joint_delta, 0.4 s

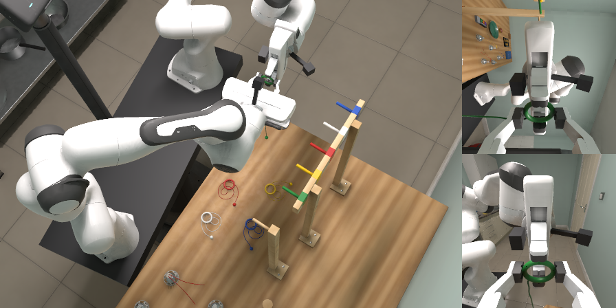R joints 47 -10 -2 125 114 50 -122, 422 138 1257, 0 100 0, 100 0 -3, 38. L joints 67 -56 -47 150 63 46 -195, 422 151 1256, 0 -100 0, 3 0 100, 38. Camera 710 -537 2485, -22 33 -92, 91 40 -7

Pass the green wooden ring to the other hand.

R500500500500500500500462 L499499501501500500500542
